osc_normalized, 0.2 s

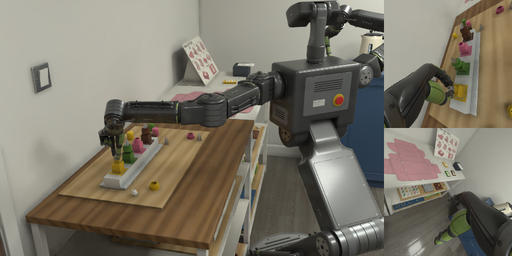R 382 -306 314, 0 0 -100, 100 0 0, 96, tips 15 -12 123, 21 106 124, 4 106 125, -13 107 122, -28 104 102. L 71 755 119, 4 4 -100, -100 -2 -4, 13, tips 15 -32 124, 23 -59 125, 7 -62 126, -10 -42 58, -22 -41 53. Base. Camera -1220 925 707, 88 -31 -36, -34 -94 -3

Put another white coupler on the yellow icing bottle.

[0.000, 0.000, 0.000, 0.000, 0.000, 0.000, -1.00, 0.000, 0.000, 0.000, 0.000, 0.000, 0.000, 0.000, 0.000, 0.000, 0.000, 0.000, 0.000, 0.000, 0.000, 0.000, 0.013, -0.018, 0.135, 0.000, 0.000, 0.000, 0.39, 0.000, 0.037, 0.000, -0.001, -0.043, -0.001, 0.000, -0.033, -0.006, 0.001, -0.001, 0.017, -0.007, 0.001, 0.026, 0.000, 0.000, 0.000]
